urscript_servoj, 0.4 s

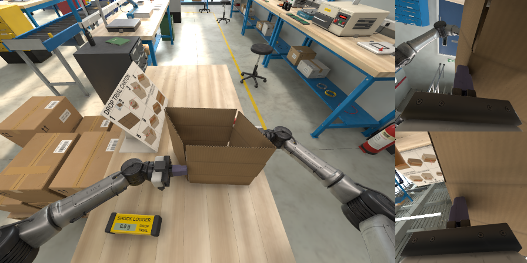R joints 39 52 -44 84 -28 60 89, 559 -260 139, 17 98 0, -98 17 0, 0. L joints 61 36 -82 99 -17 37 81, 465 -16 140, -17 -99 0, 99 -17 0, 0. Torso joints 278. Base. Head -12 50. Camera 235 -16 623, 63 -13 -77, -21 -98 0
servoj([0.6876, 0.9111, -0.7715, 1.4685, -0.4821, 1.0442, 1.5486]) # right
rq_move(255) # right
servoj([1.0654, 0.6281, -1.4320, 1.7342, -0.3050, 0.6516, 1.4179]) # left
rq_move(255) # left
set_torso([0.278])
set_base([0.000, 0.000, 0.0000])
set_head([-0.2103, 0.8725])

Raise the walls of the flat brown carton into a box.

servoj([0.6851, 0.9396, -0.7535, 1.4169, -0.4561, 1.1164, 1.5292]) # right
servoj([1.0506, 0.7186, -1.4136, 1.7636, -0.2899, 0.7143, 1.4020]) # left
set_base([0.000, 0.000, -0.0003])
set_head([-0.2119, 0.8720])
